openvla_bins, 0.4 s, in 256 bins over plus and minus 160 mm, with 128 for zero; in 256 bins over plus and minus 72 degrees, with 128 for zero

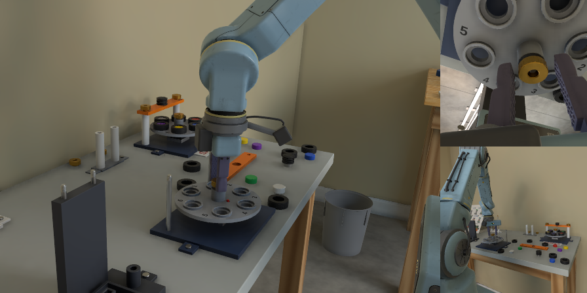R 1 58 722, -6 94 33, -24 -33 91, 34. Base. Camera 367, 5 -95 -32

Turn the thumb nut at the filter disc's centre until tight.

136 126 134 133 44 99 119 128 128 128
